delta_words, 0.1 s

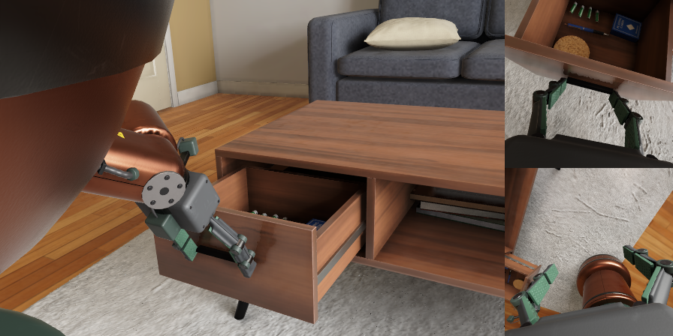R 287 54 234, 0 100 0, 23 0 -97, 138. L -77 377 661, 26 86 44, 85 1 -52, 97. Camera 713, -2 33 94, 100 6 0

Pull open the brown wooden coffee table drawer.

R right 0 L left 1 down 1 near 4 tipaway 0 close 13
